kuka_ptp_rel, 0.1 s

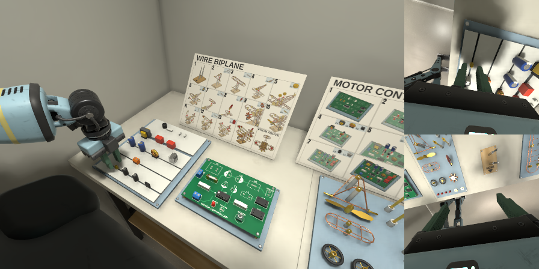R joints 11 128 28 104 128 -91 28, 413 -384 324, 0 0 -100, 0 -100 0, 110. L joints 112 93 -99 117 -95 79 -65, 355 487 34, 1 0 -100, 100 1 1, 22. Torso joints 430. Base. Head 31 41. Camera 173 44 489, 64 39 -66, 52 -85 0

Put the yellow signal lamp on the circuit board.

L: PTP_REL {A1 -0.56, A2 -0.20, A3 -0.39, A4 -0.19, A5 -0.40, A6 -0.87, A7 0.10}
